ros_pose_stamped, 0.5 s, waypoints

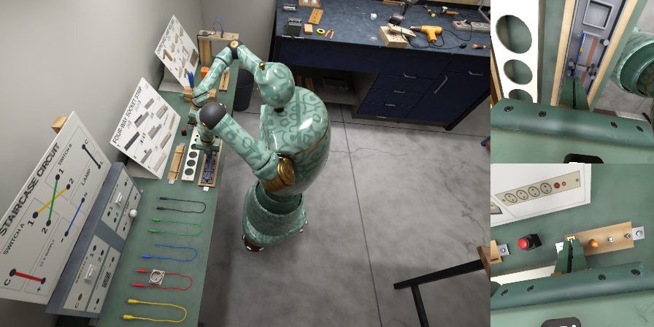R 551 -238 37, 37 0 -93, 1 -100 1, 5. L 407 -12 31, 0 0 -100, -100 0 0, 2. Base. Camera 219 722 1085, 0 -56 -83, -99 -8 6
right_pose: {position: {x: 0.5514, y: -0.2377, z: 0.0369}, orientation: {x: 0.982, y: 0.005, z: 0.188, w: 0.002}}
right_gripper: {position: 0.0048}
left_pose: {position: {x: 0.4068, y: -0.0115, z: 0.0310}, orientation: {x: -0.707, y: 0.707, z: 0.001, w: 0.001}}
left_gripper: {position: 0.0019}
base: {forward: 0.0000, left: 0.0000, turn_left: 0.000}

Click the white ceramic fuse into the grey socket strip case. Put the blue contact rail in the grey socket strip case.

right_pose: {position: {x: 0.5510, y: -0.2372, z: 0.0353}, orientation: {x: 0.983, y: 0.005, z: 0.185, w: 0.001}}
right_gripper: {position: 0.0001}
left_pose: {position: {x: 0.4071, y: -0.0112, z: 0.0278}, orientation: {x: -0.707, y: 0.707, z: 0.000, w: 0.001}}
left_gripper: {position: 0.0169}
base: {forward: 0.0002, left: -0.0002, turn_left: 0.000}
